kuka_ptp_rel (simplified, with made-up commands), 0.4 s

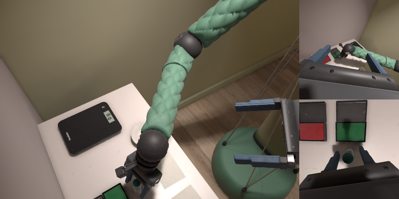R joints 37 19 -48 87 -151 82 30, 859 -50 61, 34 8 -94, 24 -97 0, 60. L joints 80 59 -90 136 26 -38 -118, 671 74 440, 66 -64 -39, -70 -71 0, 110. Torso joints 903. Camera 951 182 858, -32 -51 -80, -85 52 0

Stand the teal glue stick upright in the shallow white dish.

R: PTP_REL {A1 0.12, A2 -0.10, A3 0.11, A4 -0.36, A5 0.54, A6 0.18, A7 -0.23}
R: GRIP(21.3)
